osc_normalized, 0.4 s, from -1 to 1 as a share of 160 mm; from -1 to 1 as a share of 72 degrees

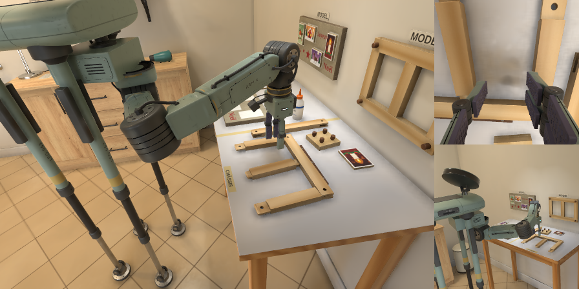R 665 -82 64, 1 1 -100, -30 95 0, 50. Base. Camera 598 -685 478, -16 80 -58, 99 12 -10

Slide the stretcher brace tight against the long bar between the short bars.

[0.052, -0.369, -0.069, -0.002, 0.001, 0.039, 0.17, 0.000, 0.000, 0.000]
